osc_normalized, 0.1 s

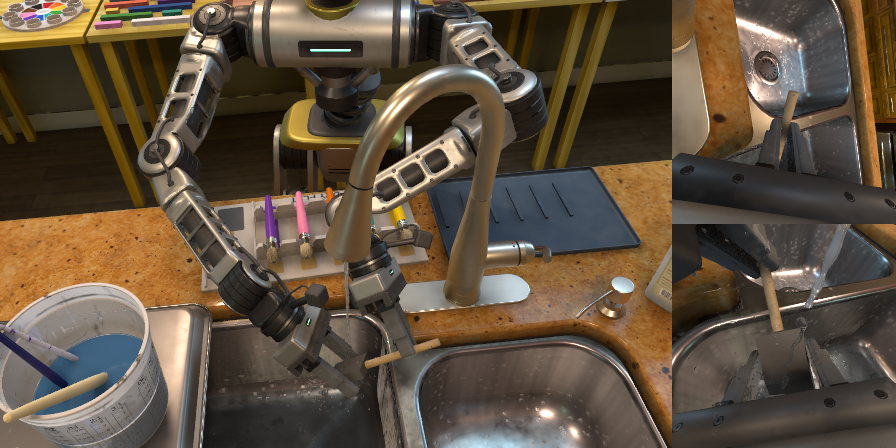R 617 63 874, 29 75 -59, 94 -9 34, 54. L 600 143 934, 60 44 -67, 79 -22 57, 10. Base. Camera 1045 102 1626, -70 -8 -71, -8 100 -4

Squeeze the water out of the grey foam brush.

[-0.001, -0.002, 0.000, 0.000, 0.000, 0.000, 0.02, 0.000, 0.000, 0.000, 0.000, 0.000, 0.000, 1.00, 0.000, 0.000, 0.000]
